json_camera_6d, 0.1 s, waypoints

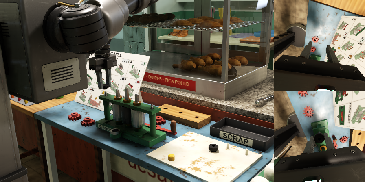R -134 -26 1360, 5 95 30, 70 -24 68, 33. L -330 -119 1499, 4 95 29, 69 -24 68, 48. Base. Camera 557, -5 -95 -30
{"right": {"position": [-0.134, -0.026, 1.360], "rotation": [-0.716, -0.174, 0.676, 0.696, -0.244, 0.675], "gripper": 0.033}, "left": {"position": [-0.330, -0.119, 1.499], "rotation": [-0.720, -0.175, 0.672, 0.693, -0.242, 0.679], "gripper": 0.048}, "base": [0.000, 0.000, 0.000]}

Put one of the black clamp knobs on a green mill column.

{"right": {"position": [-0.133, -0.013, 1.364], "rotation": [-0.711, -0.177, 0.680, 0.702, -0.245, 0.669], "gripper": 0.000}, "left": {"position": [-0.331, -0.119, 1.499], "rotation": [-0.720, -0.173, 0.672, 0.693, -0.249, 0.677], "gripper": 0.048}, "base": [0.000, 0.000, 0.000]}
